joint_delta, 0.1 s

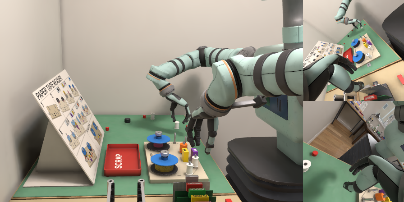R joints 44 88 -46 118 156 -115 -79, 312 -329 73, 1 1 -100, -91 41 0, 28, tips 13 19 105, 20 60 105, 6 60 105. L joints 95 96 -83 142 114 -46 5, 352 171 172, 0 0 -100, -35 94 0, 33, tips 13 -17 104, 18 -62 105, 3 -62 105. Torso joints 203. Base. Camera 530 802 438, -9 -97 -25, -100 8 3

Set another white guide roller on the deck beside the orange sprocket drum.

R459543504452505450393499t500500500i500500500m500500500 L500500500500500499501499t500500500i500500500m500500500 B500500500
